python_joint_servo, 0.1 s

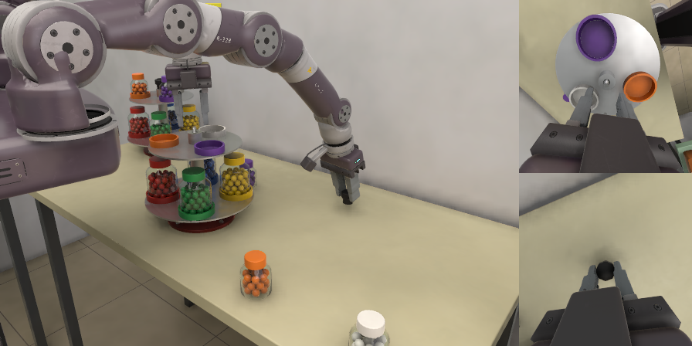R joints -5 83 6 44 0 28 0, 663 -142 46, 30 3 -95, 8 -100 0, 31. L joints -23 27 5 125 0 22 -93, 366 61 235, 2 -1 -100, -90 44 -2, 44. Torso joints 836. Base. Camera -46 -817 493, 52 77 -38, 83 -56 -2
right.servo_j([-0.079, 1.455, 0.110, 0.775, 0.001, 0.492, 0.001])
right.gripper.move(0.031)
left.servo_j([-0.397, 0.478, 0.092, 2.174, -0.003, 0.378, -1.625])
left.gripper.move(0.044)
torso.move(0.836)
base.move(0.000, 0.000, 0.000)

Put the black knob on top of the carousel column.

right.servo_j([-0.087, 1.283, 0.164, 0.918, 0.000, 0.468, 0.006])
right.gripper.move(0.000)
left.servo_j([-0.248, 0.489, 0.089, 2.146, -0.006, 0.405, -1.754])
